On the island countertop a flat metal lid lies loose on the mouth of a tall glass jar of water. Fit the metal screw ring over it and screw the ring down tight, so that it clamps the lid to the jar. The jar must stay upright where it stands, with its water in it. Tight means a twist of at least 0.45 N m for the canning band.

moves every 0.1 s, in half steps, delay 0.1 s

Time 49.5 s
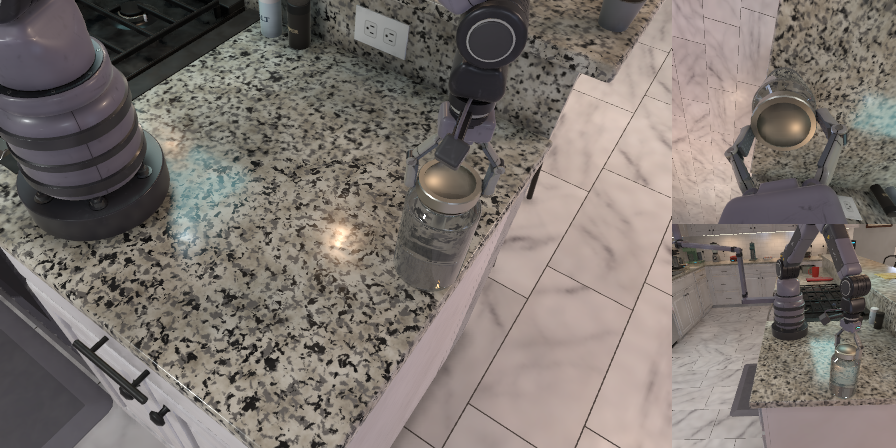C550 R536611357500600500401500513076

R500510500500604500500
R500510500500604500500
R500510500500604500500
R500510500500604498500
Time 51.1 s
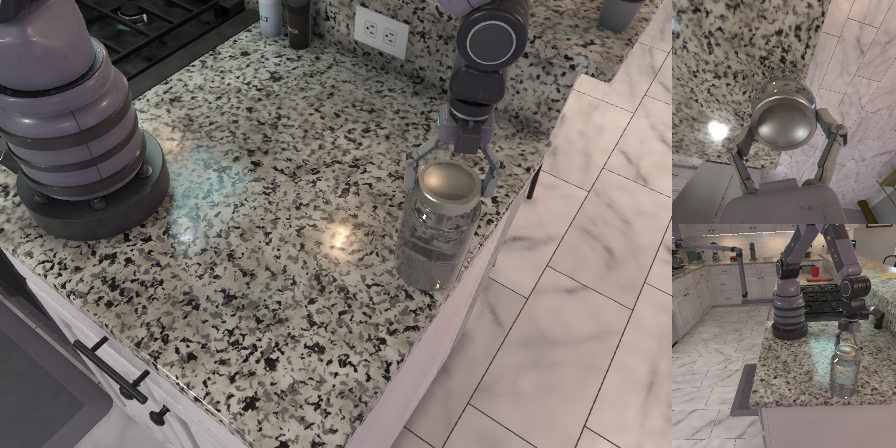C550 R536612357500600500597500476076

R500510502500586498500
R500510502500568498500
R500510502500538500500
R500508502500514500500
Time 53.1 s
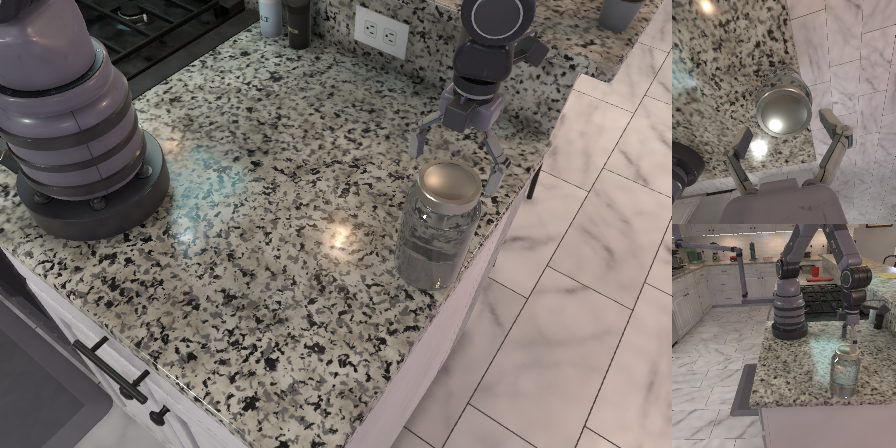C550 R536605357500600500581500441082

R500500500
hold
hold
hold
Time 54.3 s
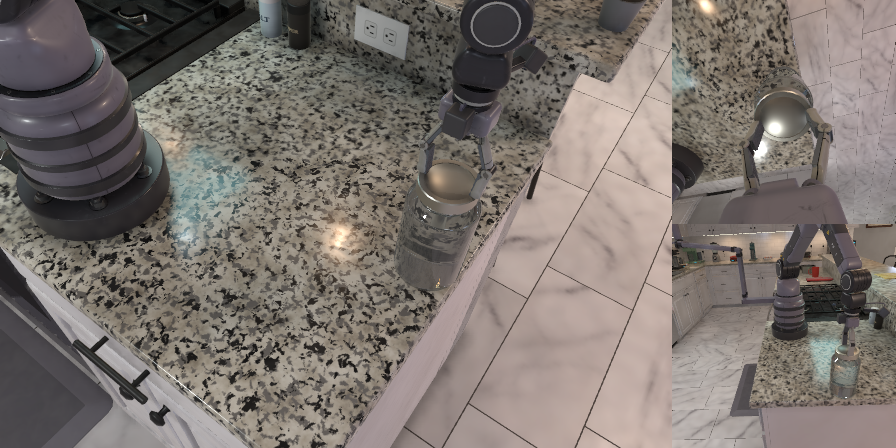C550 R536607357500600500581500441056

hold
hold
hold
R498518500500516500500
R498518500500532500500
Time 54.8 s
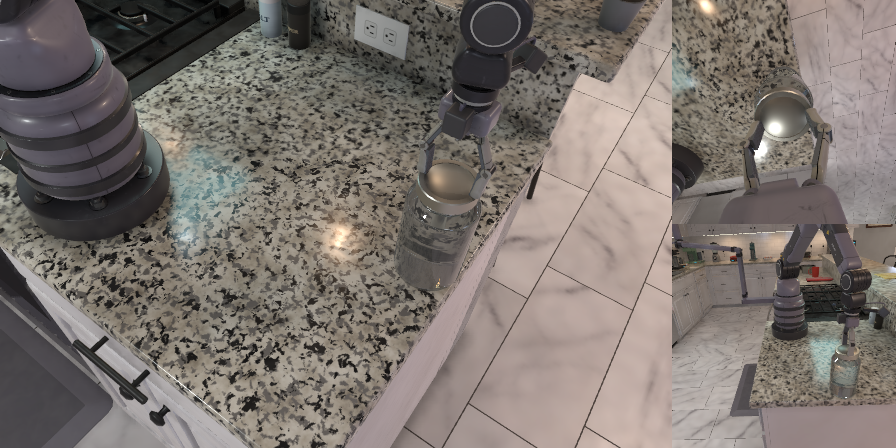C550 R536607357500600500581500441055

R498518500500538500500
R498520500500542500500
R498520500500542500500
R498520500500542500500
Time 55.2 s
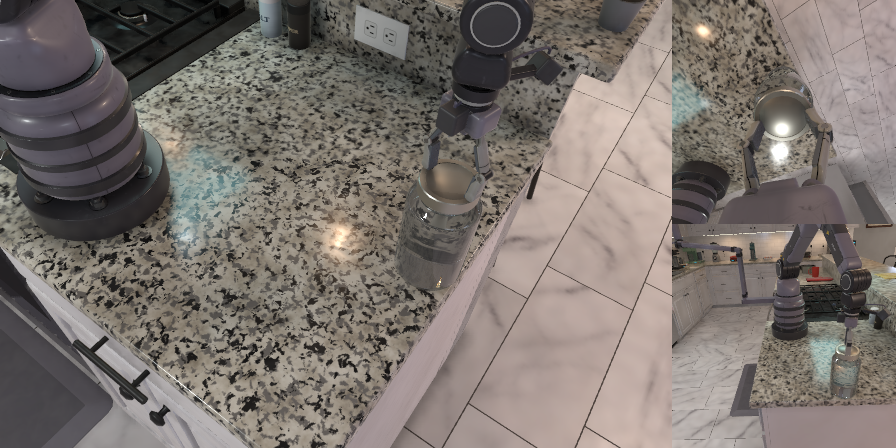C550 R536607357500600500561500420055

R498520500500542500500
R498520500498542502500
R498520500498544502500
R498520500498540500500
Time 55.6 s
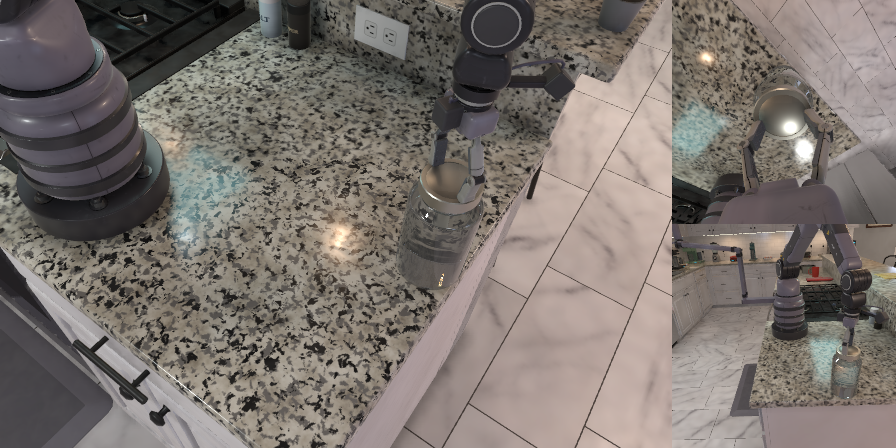C550 R536607357500600501539501408055

R498520498498526500500
hold
hold
R498504498498504500510
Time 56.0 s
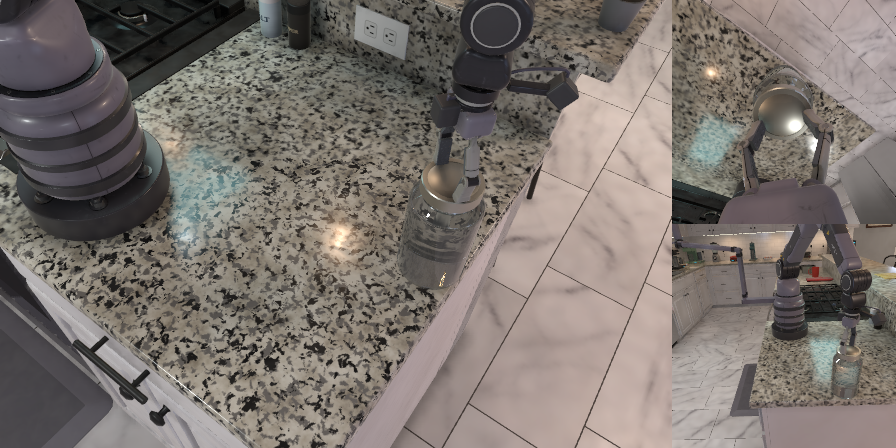C550 R536608357500600501522501402055

R498484498498504500503
R498456500
R500432500498500500532
R500422500
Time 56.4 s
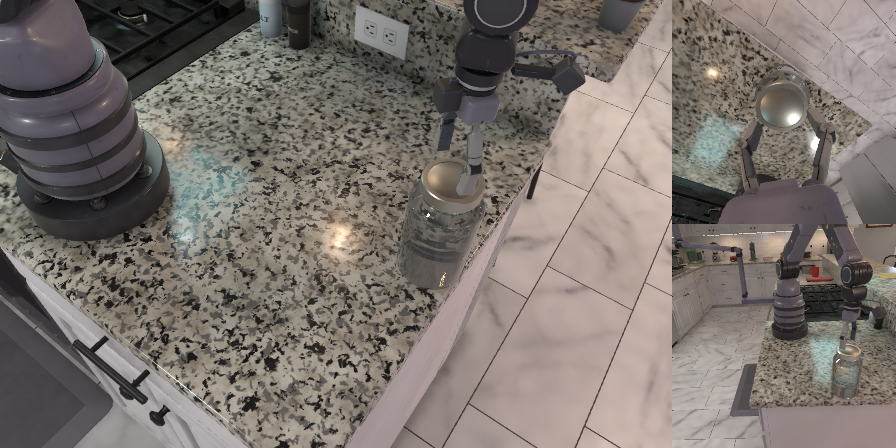C550 R536601357500600500521500402060

R500424500
R500442500
R500462500
R500480500
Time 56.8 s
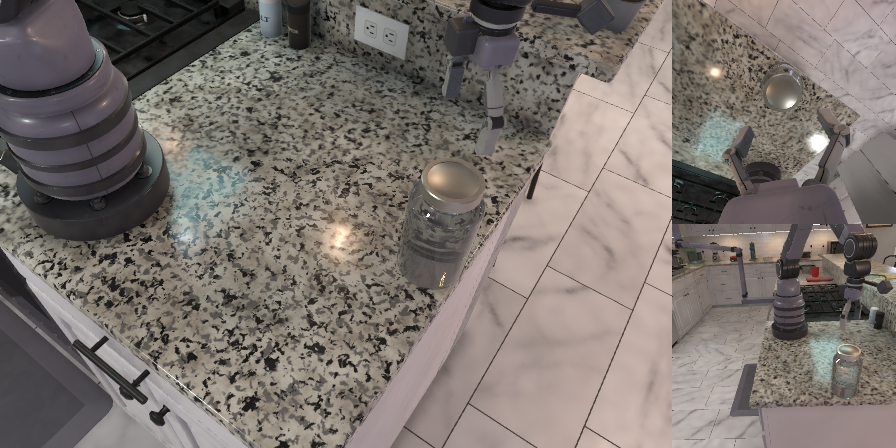C550 R536586357500600500521500402083

hold
hold
hold
hold
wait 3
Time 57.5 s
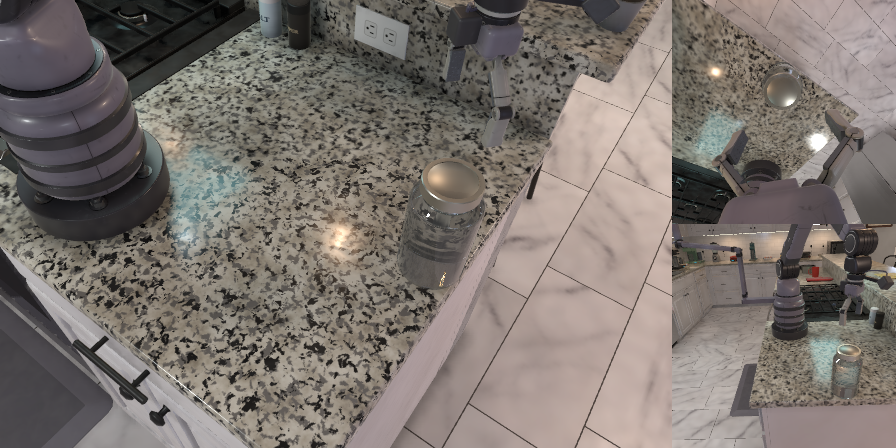C550 R536585357500600500521500402092

hold
hold
hold
hold
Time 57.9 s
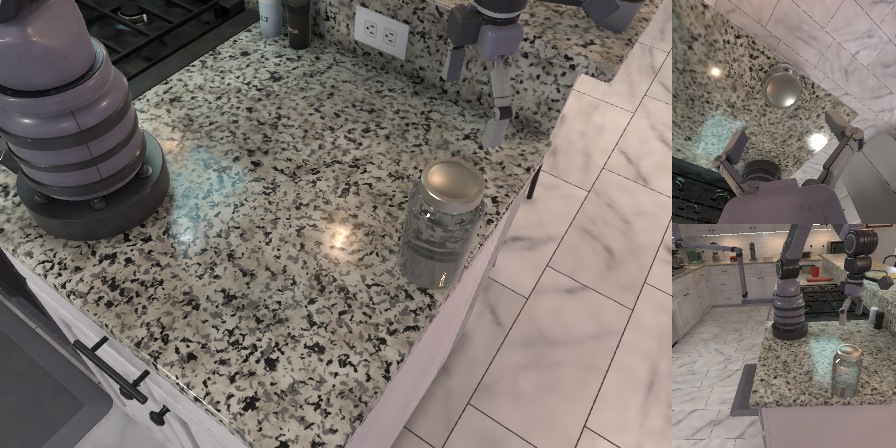C550 R536585357500600500521500402092

hold
hold
hold
hold
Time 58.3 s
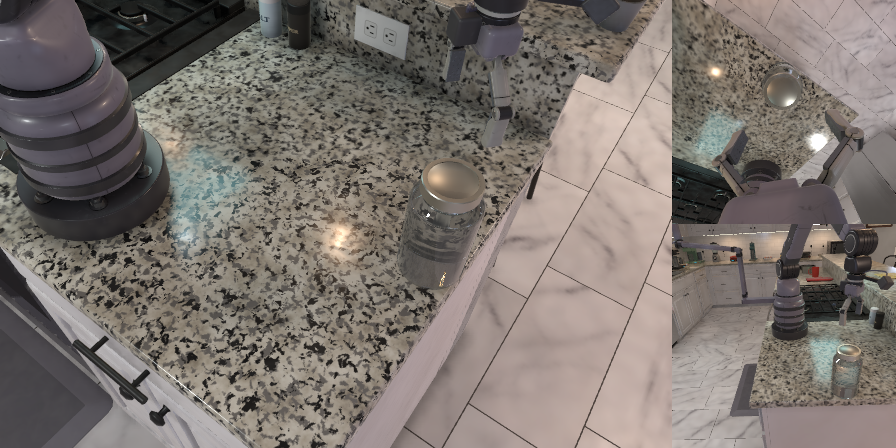C550 R536585357500600500521500402092

done
